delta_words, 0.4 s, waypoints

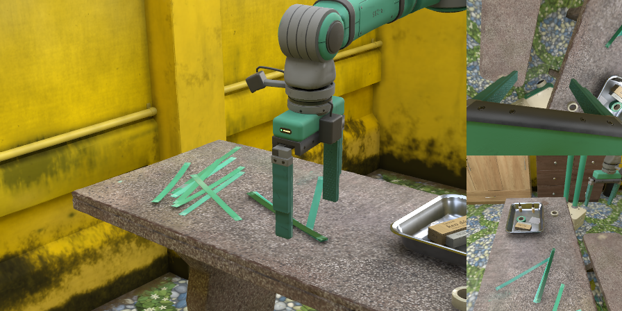R 95 470 1081, -1 100 8, 58 -5 81, 128. Camera 1417, -1 33 94, 100 4 0

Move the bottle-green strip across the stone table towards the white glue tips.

R left 1 down 6 away 19 tipaway 2 cw 1 tipleft 1 close 19
